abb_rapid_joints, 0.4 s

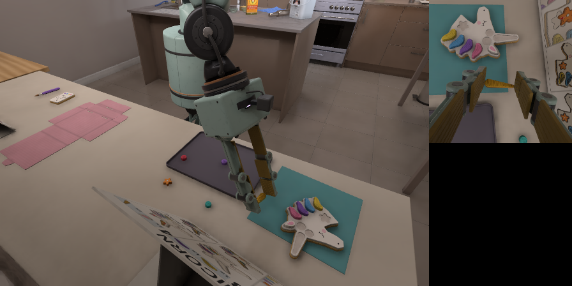R joints 54 48 113 -82 -17 45, 594 -616 81, 44 -12 -89, -24 -97 1, 52. Torso joints 223. Camera 677 -951 486, -40 67 -62, 86 51 0
MoveAbsJ [54.3,48.2,112.7,-82.1,-17.0,44.7], vmax, fine, tool0;
g_MoveTo 52.0;
Set_torso [223.5];

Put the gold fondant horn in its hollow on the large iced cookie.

MoveAbsJ [52.8,52.8,102.6,-93.3,-23.2,50.3], vmax, fine, tool0;
g_MoveTo 46.4;
